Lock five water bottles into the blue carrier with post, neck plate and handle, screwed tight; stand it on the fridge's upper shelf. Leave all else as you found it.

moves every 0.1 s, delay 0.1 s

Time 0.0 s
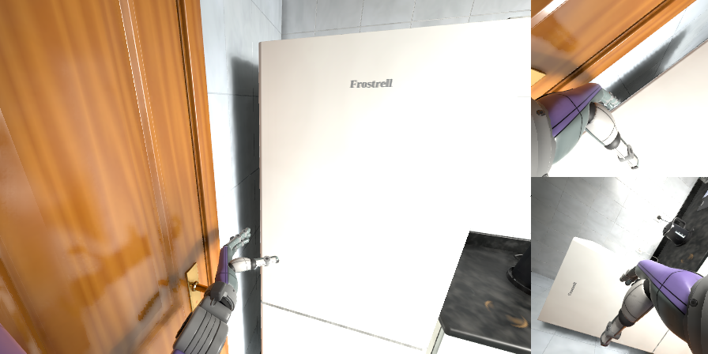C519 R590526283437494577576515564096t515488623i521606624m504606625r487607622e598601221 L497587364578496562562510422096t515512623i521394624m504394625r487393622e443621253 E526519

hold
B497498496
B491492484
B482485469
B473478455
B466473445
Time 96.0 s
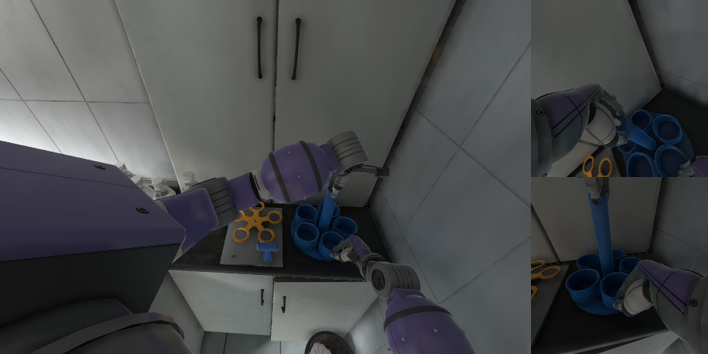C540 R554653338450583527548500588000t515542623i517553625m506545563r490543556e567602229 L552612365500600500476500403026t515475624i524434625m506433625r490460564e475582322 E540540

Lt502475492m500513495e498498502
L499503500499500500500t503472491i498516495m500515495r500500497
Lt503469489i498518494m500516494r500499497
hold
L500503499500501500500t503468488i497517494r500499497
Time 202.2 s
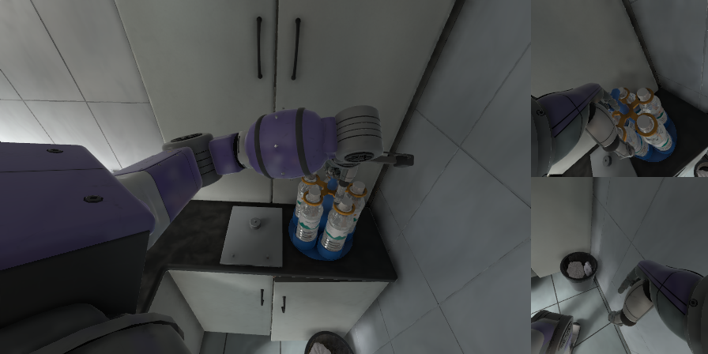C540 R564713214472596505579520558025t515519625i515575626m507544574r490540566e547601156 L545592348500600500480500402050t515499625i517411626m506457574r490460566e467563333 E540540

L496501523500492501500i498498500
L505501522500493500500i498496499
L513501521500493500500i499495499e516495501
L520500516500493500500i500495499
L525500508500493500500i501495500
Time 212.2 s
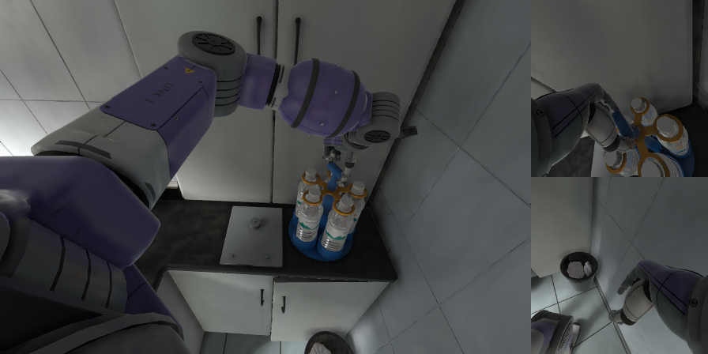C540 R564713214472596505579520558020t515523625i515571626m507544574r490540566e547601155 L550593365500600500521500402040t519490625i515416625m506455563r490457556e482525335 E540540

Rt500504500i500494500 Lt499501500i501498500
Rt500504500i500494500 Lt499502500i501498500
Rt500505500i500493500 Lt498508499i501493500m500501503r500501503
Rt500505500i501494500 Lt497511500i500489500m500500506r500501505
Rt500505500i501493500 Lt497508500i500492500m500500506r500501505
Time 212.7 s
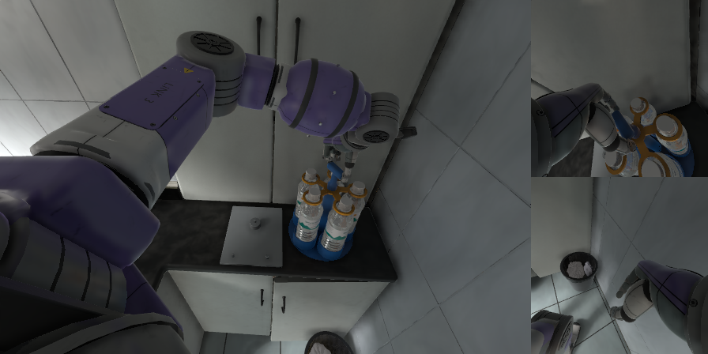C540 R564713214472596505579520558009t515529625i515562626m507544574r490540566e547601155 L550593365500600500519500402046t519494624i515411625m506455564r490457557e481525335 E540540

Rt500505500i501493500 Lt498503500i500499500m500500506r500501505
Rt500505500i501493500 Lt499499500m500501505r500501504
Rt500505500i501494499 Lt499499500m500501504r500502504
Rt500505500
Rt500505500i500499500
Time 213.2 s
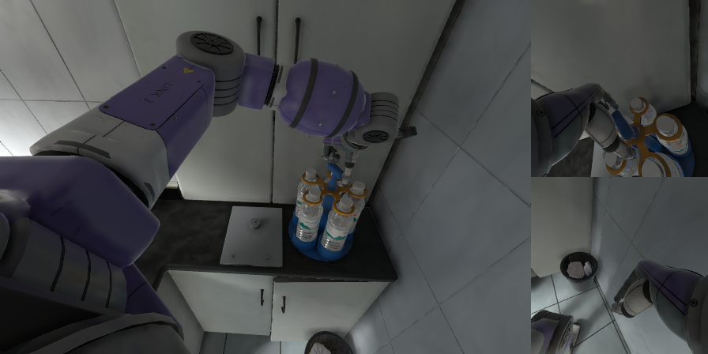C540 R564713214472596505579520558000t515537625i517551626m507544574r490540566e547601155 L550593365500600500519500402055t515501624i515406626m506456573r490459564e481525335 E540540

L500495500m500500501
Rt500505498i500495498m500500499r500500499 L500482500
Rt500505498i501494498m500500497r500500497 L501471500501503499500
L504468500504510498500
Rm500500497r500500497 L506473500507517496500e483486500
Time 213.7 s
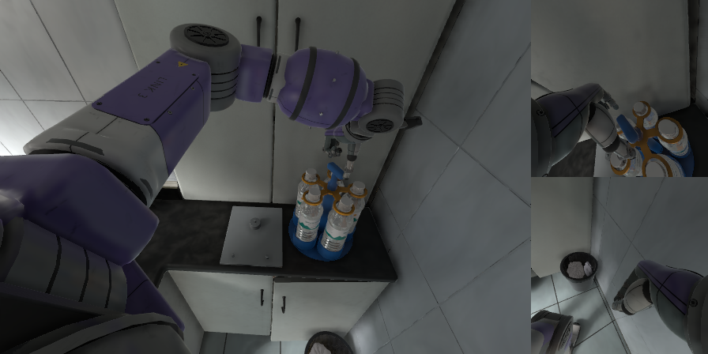C540 R564713214472596505579520558000t515539625i517551625m507544573r490540565e547601155 L550586365501600500517500401055t515501624i515406626m506456574r490460566e479522335 E540540

Rm500500497r500501498 L509487501510524494500e477493502
Rr500501498 L510499501512529493500e472503504
L510505501513531492500e470510504
Rr500500499 L510504501513531492500e469512502
Rt500504499i500496499 L510504501513531492500e471514501
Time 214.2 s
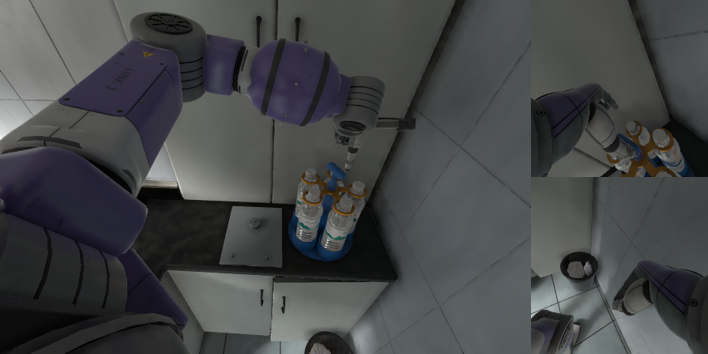C540 R564712214472596505579520558000t515540625i517551625m507544568r490541561e547601155 L556579366518597518468523408055t515501624i515406626m506456574r490460566e464522336 E540540

L511505501512531492500e472516501
L510506502512531492500e475518500
Rt501504498 L510505503512530491500e480518500
L509504503512530491500e484519499
L508507502511526493500
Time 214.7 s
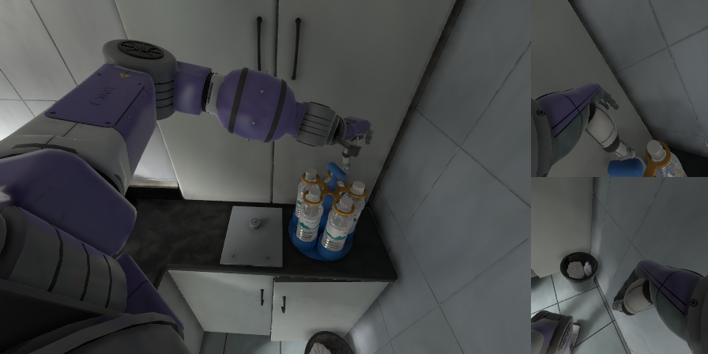C540 R564713214472596505579520558000t515539625i517551625m507544568r490541561e547601155 L562580367540588523433546442055t515501624i515406626m506456574r490460566e454529336 E540540

Rt500504499 L506502502508519495500
L503505501505513497500
Rt500504499i501497499 L501501501502506498500
hold
hold
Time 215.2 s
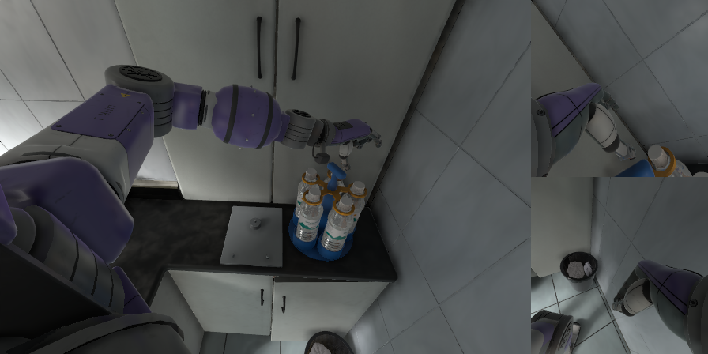C540 R564713214472596505579520558000t515539624i517551625m507544568r490541561e547601155 L565582368554582519423557473055t515501624i515406626m506456574r490460566e451536336 E540540

hold
Lt516490500i506507501m500504502r500504501
Lt517474500i506515502m500499507
Lt516474499i506515501m499497508r500504502
Lt512482498i503516500m499496509r500503503
Lt510493498i502516498m499496509r500502503
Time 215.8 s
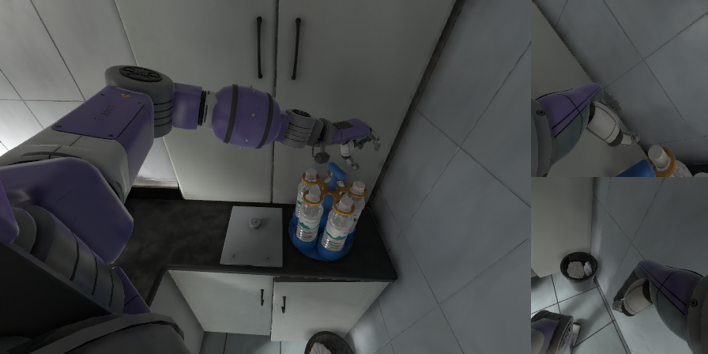C540 R564713214472596505579520558000t515539624i517551625m507544568r490541561e547601155 L565582368554582519423557472024t533477624i522421627m505456582r490465568e451536336 E540540

Lt509498498i500515497m500495508r500502503
Lt508499498i499515496m500494508r501502504
Rt500503499 Lt508500498i498514495m500494508
Lt508500498i498514495m500493508r500502504
Lt508500498i498513494m500492508
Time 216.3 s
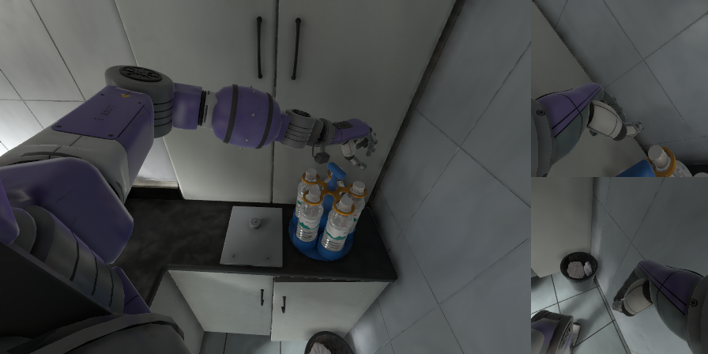C540 R564713214472596505579520558000t515539624i517551625m507544568r490541561e547601155 L565582368554582519423557472013t546473621i522443623m505449594r491468573e451536336 E540540

Lt508499498i499513493m500492507
Lt508499497i499512492m500491507
Lt508499497i499509493m500490506
Lt507499496i499506494m500490506e499505500
Lt507499496i499504495m499489505
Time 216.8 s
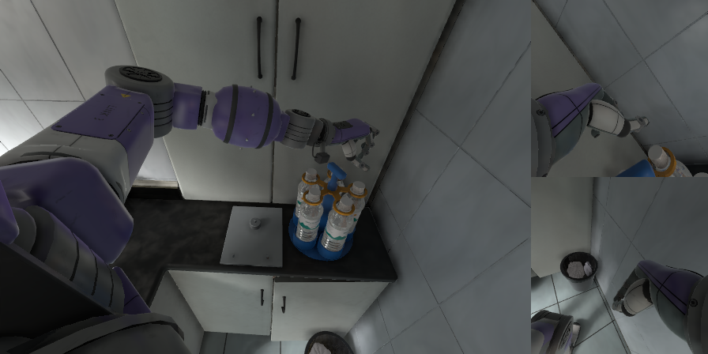C540 R564713214472596505579520558000t515539624i517551625m507544568r490541561e547601155 L565582368554582519423557472009t559472618i520463612m505435606r491469576e451536336 E540540

Lt507499497i500503496m499489505e497511499
Lt507499497i500502496m500488504e497515499
Lt507499497i500501496m500491503e497515499
Lt507499496i500501496m500493503e498515498
Lt507498496i500501496m500495503e498516498
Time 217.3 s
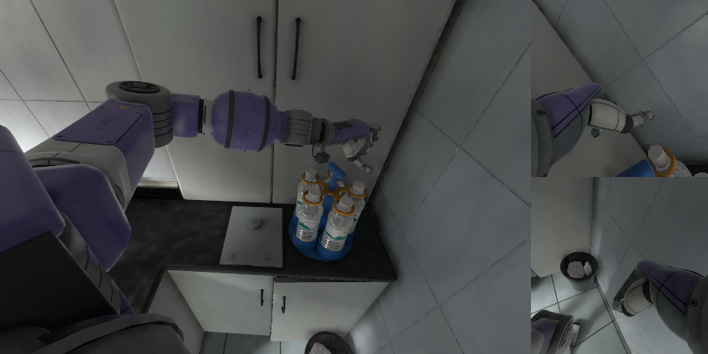C540 R564713214472596505579520558000t515539624i517551625m507544568r490541561e547601155 L565582368554582519423557472013t570471612i519468604m505418614r491469576e450542336 E540540

Lt506498495i500501495m500496503e498517497
Lt506498495i500501496m500496503e499520497
L501498500t506498495i500501496m500496503e499521496
Lt506498495i500501496m500496503e500524495
Lt506498495i500501496m500496502e501526494
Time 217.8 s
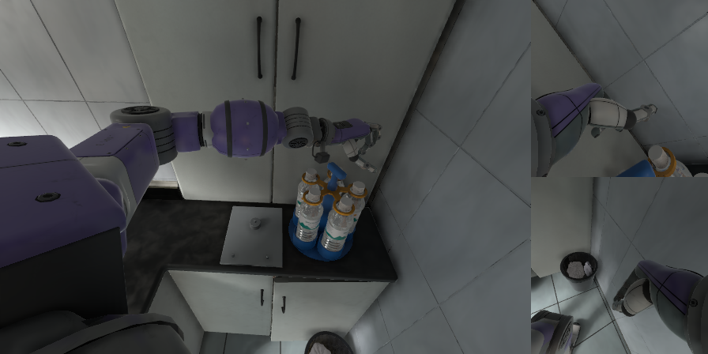C540 R564713214472596505579520558000t515539624i517551625m507544568r490541561e547601155 L565582368554582519423557472013t581468605i519469597m504410619r491469576e449552334 E540540

Lt506498495i500500496m500496502e502528492
Lt506498495i500500496m500496502e504529491
Lt506498494i500500496m500496502e507530489
Lt506497493i500500496m500496502e510532487
Lt508495489i500500496m500495502e512532486
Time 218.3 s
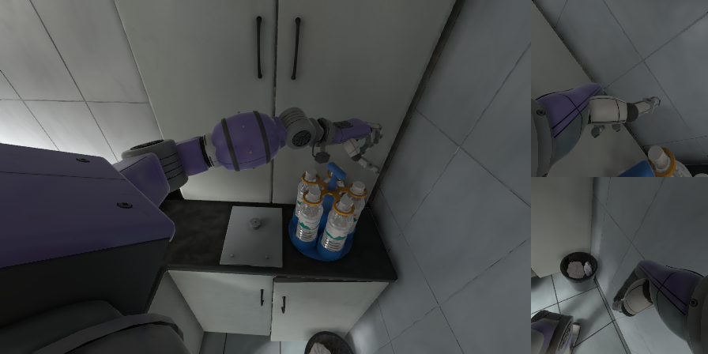C540 R564713214472596505579520558000t515539624i517551625m507544568r490541561e547601155 L565582368554582519423557472013t591465597i519470590m504404623r491469576e451567329 E540540

Lt509494487i500500496m500495501e516534483
L501500500501500500500t509493485i500499496m500495501e521534481
Lt508493485i500499496m500495501e525532479
L500501500500500500500t506493485i500499496e521525482
Lt505493486i500499496e510511492
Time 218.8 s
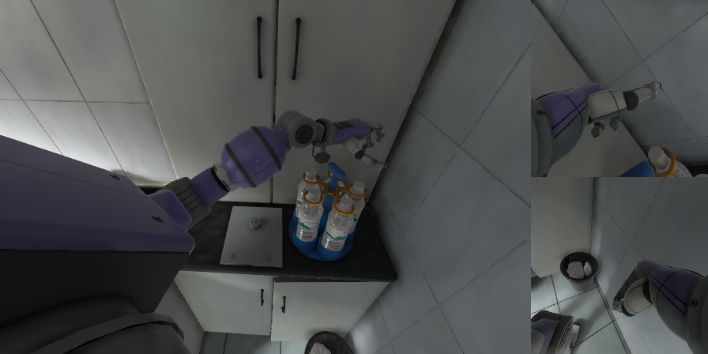C540 R564713214472596505579520558000t515539624i517551625m507544568r490541561e547601155 L566582368554582519423557473009t604456577i519469584m504395625r491469576e461585320 E540540

Li500499496
Li500499496
Li500499497
L500501501
L500508503500496500500
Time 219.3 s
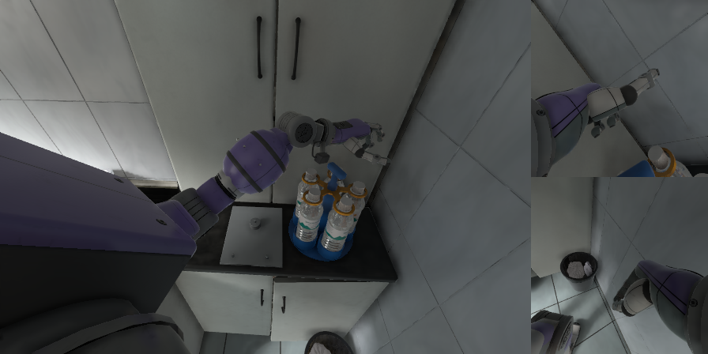C540 R564713214472596505579520558000t515539624i517551625m507544568r490541561e547601155 L565582368554582519423557473004t609449563i519467577m504394625r491469576e463587318 E540540

L499516505500492500500
L500524503500494500500
L500531501
L500531500
L499526500
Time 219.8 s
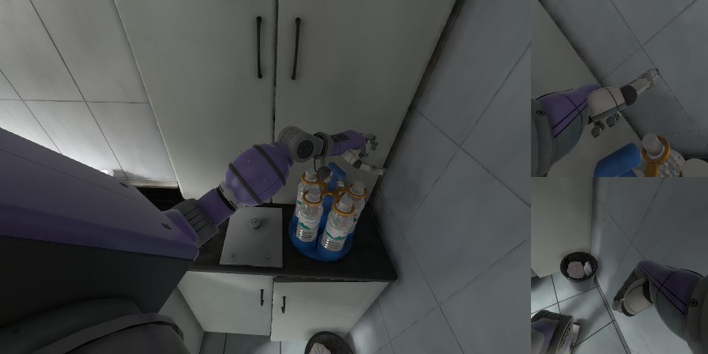C540 R564713214472596505579520558000t515539624i517551625m507544568r490541561e547601155 L565594369552582523425557467004t609449563i519467577m504394625r491469576e462592313 E540540

L499521499
L499516499
L498512499
L496510499
L494507498
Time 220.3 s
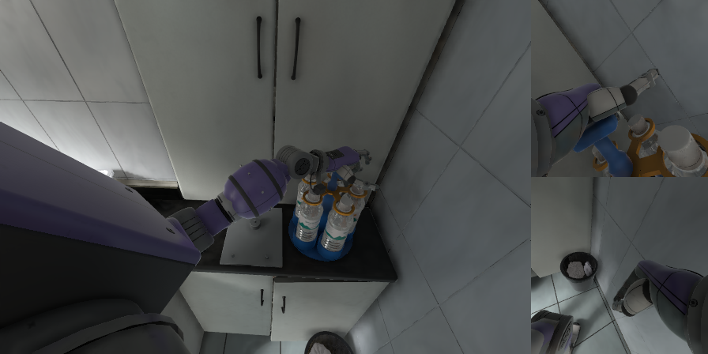C540 R564713214472596505579520558000t515539624i517551625m507544568r490541561e547601155 L565603369552582523425557467004t609449563i519467577m504394625r491469576e461594311 E540540

L492507497t500500499
L490507496t500499496
L490504496t501498494r501500500
L492500497t501498494
L493498497t500501502i501500499
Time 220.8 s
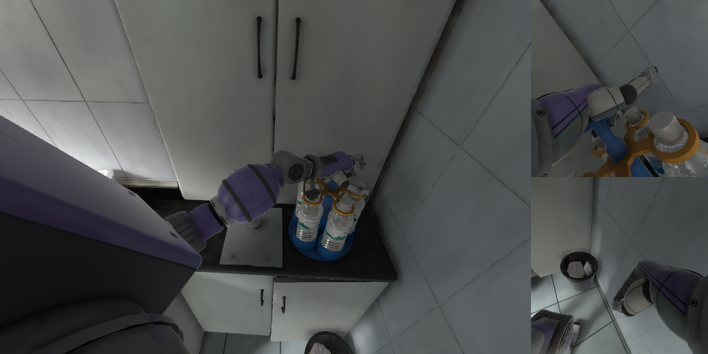C540 R564712214472596505579520558000t515539624i517551625m507544568r490541561e547601155 L560605367552582523425557467001t609446557i519467577m504394625r491469576e456595309 E540540

L493499498t499503507i501500498r500501499
L494499498t498504508i500500497r500501498
Li500500497r499501497
Li499500498
Li499501500r499500499
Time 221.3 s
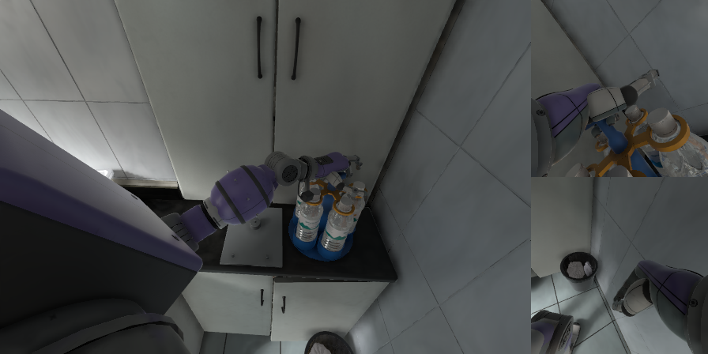C540 R564713214472596505579520558000t515539624i517551625m507544568r490541561e547601155 L558605366552582523425557467005t608450564i520466574m504394625r490470574e454595309 E540540

Li498501501r500500501
Li499498496r501499495
Lr501501491
Lr502501490
Lr501500491
Li500500499r501500491
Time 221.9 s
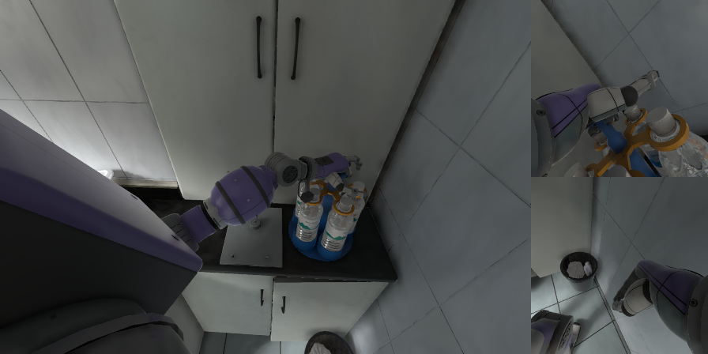C540 R564713214472596505579520558000t515539624i517551625m507544568r490541561e547601155 L558605366552582523425557467006t607450564i519465572m504394625r491470568e454595308 E540540

Lr500500491
hold
hold
Lr500499494
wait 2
L497493499
L496489499
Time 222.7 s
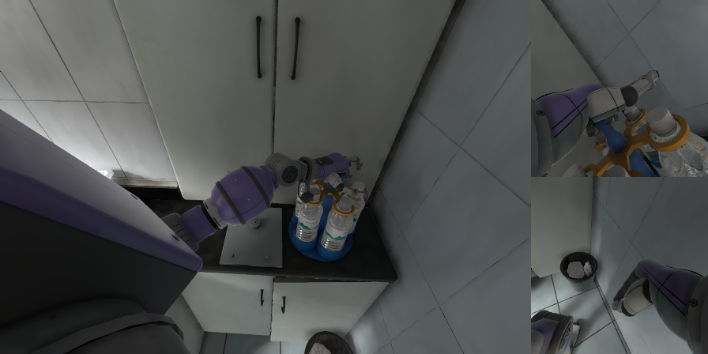C540 R564713214472596505579520558000t515539624i517551625m507544568r490541561e547601155 L558606366553582523425557467005t607450564i519466571m504394625r492471565e453595308 E540540

L497486499r500499494
L497483500
L498479500502499500500
L498475500r500498492
L499472499
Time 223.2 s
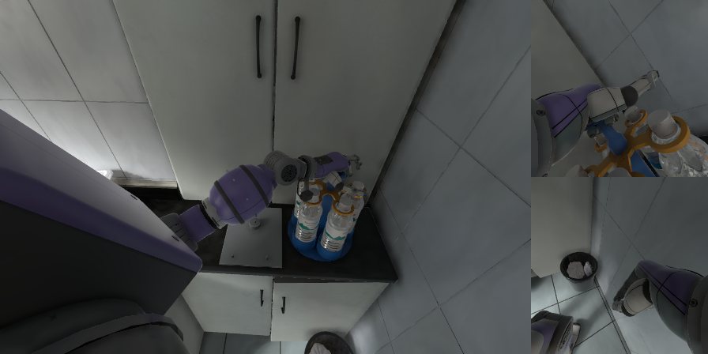C540 R564712214472596505579520558000t515539624i517551625m507544568r490541561e547601154 L557604365553582522425557466005t607450564i519466574m504394625r491472567e453595308 E540540

L498471499
L498474498
L498477498
L499478498
L498480498
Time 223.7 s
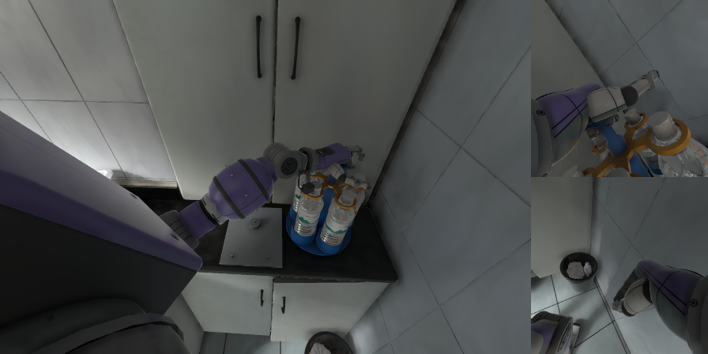C540 R564712214472596505579520558000t515539624i517551625m507544568r490541561e547601154 L558597366554581523427559466005t607450564i519467574m504394625r491472566e453595309 E540540

L498483498
hold
hold
hold
hold
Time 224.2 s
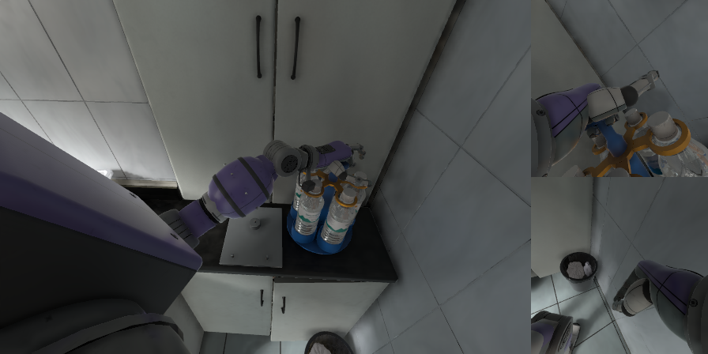C540 R564712214472596505579520558000t515539624i517551625m507544568r490541561e547601154 L558596366555581523427559466005t607450564i519467574m504394625r491472566e453594309 E540540

hold
hold
hold
hold
hold
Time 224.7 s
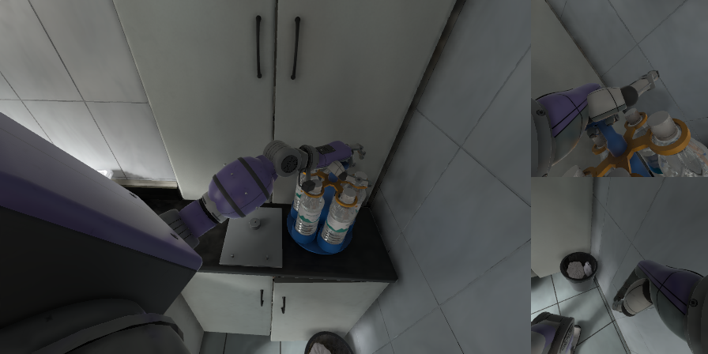C540 R564712214472596505579520558000t515539624i517551625m507544568r490541561e547601154 L558596366555581523427559466005t607450564i519467574m504394625r491472566e453594309 E540540

B496497500
B487490500
B475481500
B467475500
B463473500
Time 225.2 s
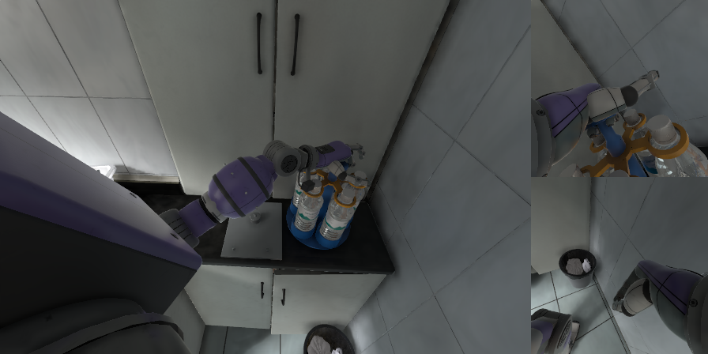C541 R564712213472596504579520557000t515539624i517551625m507544568r490541561e547601156 L558597366554581523427559466005t607450564i519467576m504394625r491472566e453594310 E540540

B465474500
B472479500
B482486500
B493494500
hold
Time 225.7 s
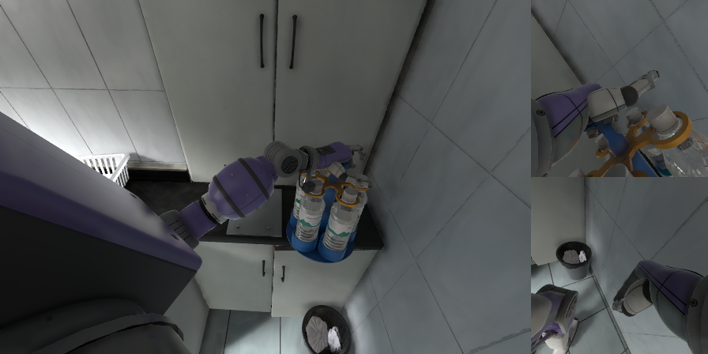C540 R564713214472596505579520558000t515539624i517551625m507544568r490541561e547601156 L558596365555581523427559466005t607450564i519466571m504394625r492473565e453594311 E540540

hold
hold
hold
hold
hold
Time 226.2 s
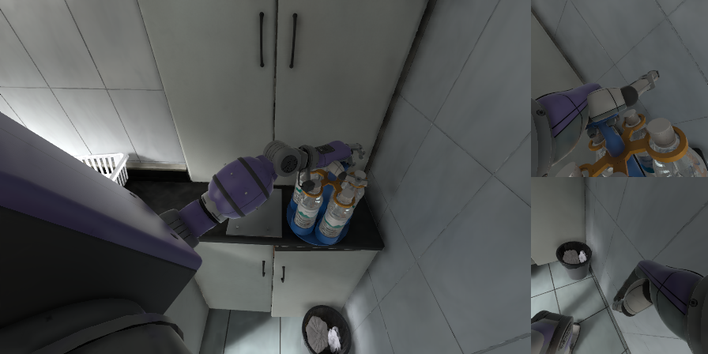C540 R564712214472596505579520558000t515539624i517551625m507544568r490541561e547601155 L558596366555580524427560467005t607450564i519467576m504394625r491472567e453594309 E540540

hold
hold
hold
L499499498500500500500
hold
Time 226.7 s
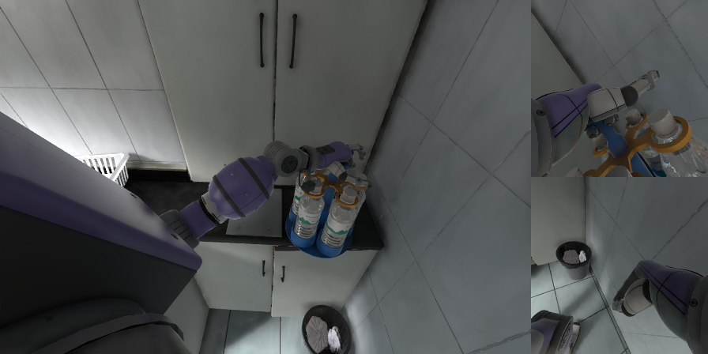C540 R564712214472596505579520558000t515539624i517551625m507544568r490541561e547601155 L558597365555580523428560466005t607450564i519467573m504394625r492473565e454594309 E540540

hold
L500470498
L498458496502500504500
L497449498
L496444499502499504500
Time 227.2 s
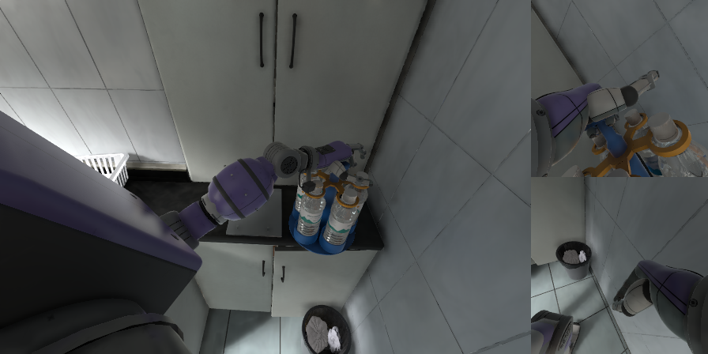C540 R564712214472596505579520558000t515539624i517551625m507544568r490541561e547601155 L558594365557579522429561465005t607450564i519467574m504394625r491473566e453595309 E540540

L495440500
L493437500503498504500
L491434500503497504500
L489434499503496504500
L486436499503495504500
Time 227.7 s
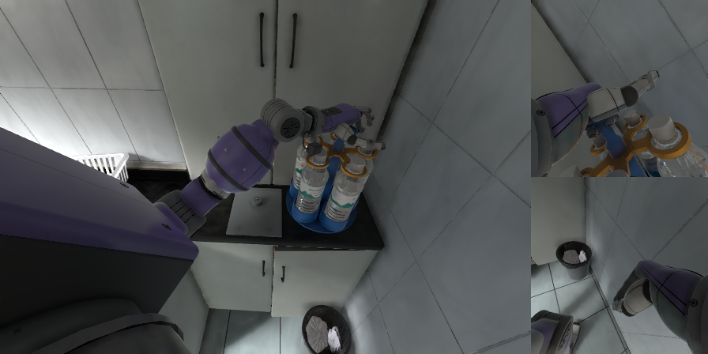C540 R564712213472596505579520558000t515539624i517551625m507544568r490541561e547601154 L556569366555579526430561463005t607450564i519467575m504394625r491473566e456588316 E540540

L483436499503494503500
L479437500503493503500
L476439501503491503500
L473443502503490503500
L470445503503489503500e504468518
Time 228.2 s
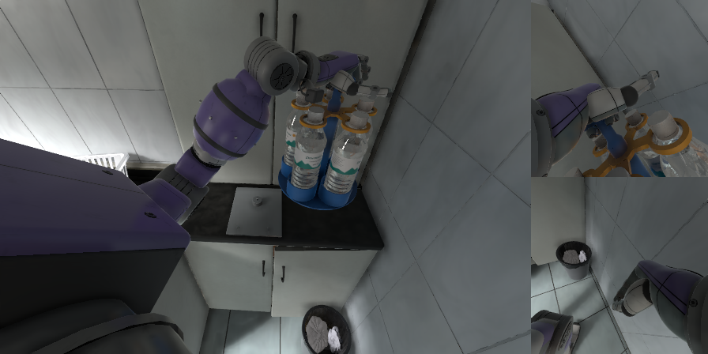C540 R564713214472596505579520558000t515539624i517551625m507544568r490541561e547601155 L547543369552577537436564456005t607450564i519467573m504394625r491473566e458577324 E540540

L468447503503488503500
L466448503503487503500
L463452503503486502500
Rt500503498 L462455503503485502500
L461460504503485502500
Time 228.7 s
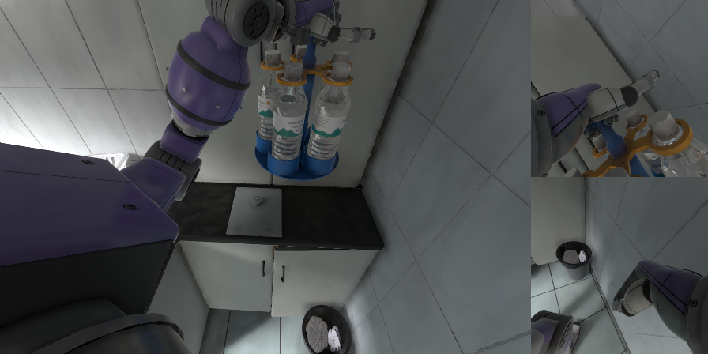C540 R564713214472596505579520558000t515539624i517551625m507544568r490541561e547601155 L529522374543574552450568446005t607450564i519467573m504394625r492473565e456567330 E540540

L461461505503485502500
L461464505502484502500
L461464504502484502500
L462466503501485502500
L465467503501486502500
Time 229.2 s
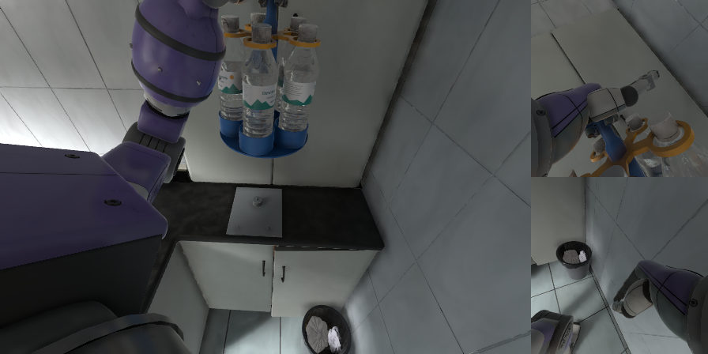C540 R564712213472596505579520558000t515539623i517550625m507544568r490541561e547601154 L507507380527568568472573438005t607450564i519467572m504394625r492473563e449557332 E540540

L469470502501487502500
L474473501500489502500
L480477499499492503500
L486481498499494503500
L492485496
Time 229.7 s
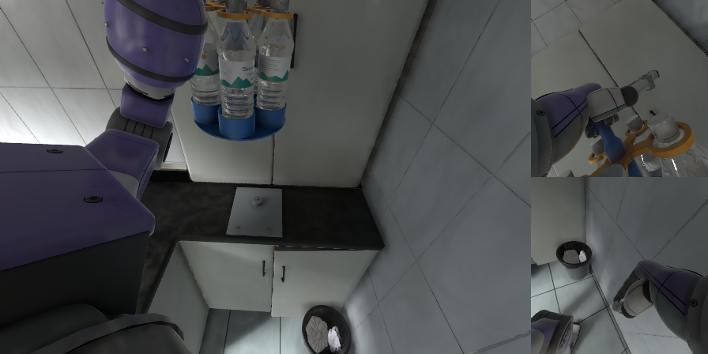C540 R564712213472596505579520558000t515539623i517550625m507544568r490541561e547601154 L494499383516565574484576437005t607450564i519467572m504394625r492473562e446552332 E540540

L497488495
hold
hold
hold
E496488
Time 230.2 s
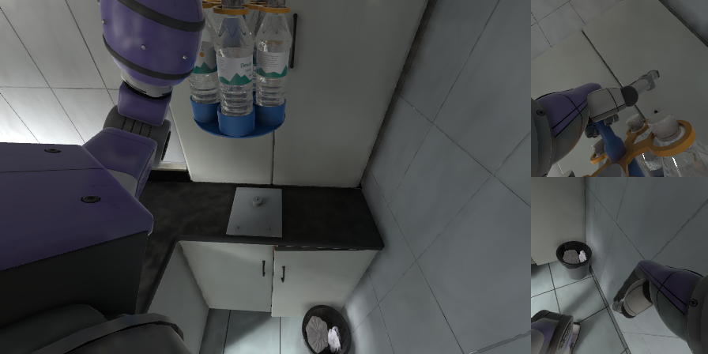C540 R564712213472596505579520558000t515539623i517550625m507544568r490541561e547601154 L493498383514564575485577437005t607450564i519467571m504394625r492473562e446551332 E540540

E486463
E476435
E469418
E472423
E481448
